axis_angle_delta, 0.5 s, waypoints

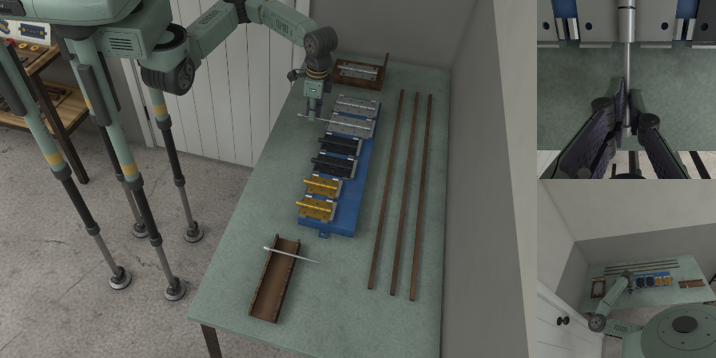R 623 96 48, -1 0 -100, -15 -99 0, 5. Base. Camera 646 -913 869, -11 66 -75, 99 16 0

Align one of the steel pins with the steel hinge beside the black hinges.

position: 2.6 -0.4 0.0; rotation: -0.26 -0.95 -0.15 0.5; gripper: 0.0
base: 0.0 0.0 0.0
